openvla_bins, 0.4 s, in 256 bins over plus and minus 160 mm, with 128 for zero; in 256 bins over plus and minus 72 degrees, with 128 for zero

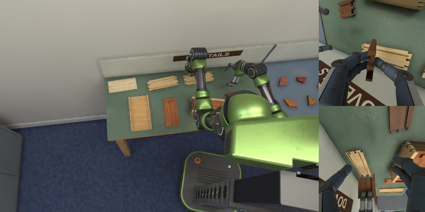R 417 -178 1460, -40 33 86, 9 94 -32, 83, tips 0 -51 146, 12 50 147, -12 50 147. L 248 -195 1460, 47 25 85, -87 29 40, 5, tips 0 11 144, 12 -11 146, -12 -11 146. Base. Camera 2256, 3 -36 -93

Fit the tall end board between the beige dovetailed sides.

128 128 128 128 128 128 170 128 128 128 128 128 128 128 128 128 83 125 147 121 94 136 0 128 128 128 128 128 128 128 128 128 128 128 128
